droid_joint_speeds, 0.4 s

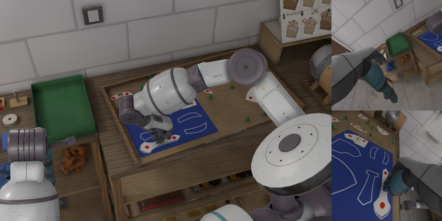R joints 156 -9 -130 81 128 -95 172, 686 115 35, 0 -1 -100, -27 -96 1, 0, tips 21 47 153, 25 64 155, 9 55 79. L joints 43 86 34 111 88 -95 19, 561 562 310, 0 0 -100, -100 0 0, 119, tips 21 14 152, 30 -130 154, 6 -130 154. Torso joints 294. Base. Camera -179 544 1221, 61 -32 -72, -45 -89 1

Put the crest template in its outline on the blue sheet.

[0.00, -0.01, 0.00, -0.01, 0.00, 0.00, 0.00, 1.00, 0.004, 0.001, -0.002, 0.000, 0.000, 0.000, 0.000, 0.002, 0.000, 0.00, 0.00, 0.00, 0.00, 0.00, 0.00, 0.00, 0.00, 0.000, 0.000, 0.000, 0.000, 0.000, 0.000, 0.000, 0.000, 0.000, 0.000, 0.000, 0.000, 0.000]
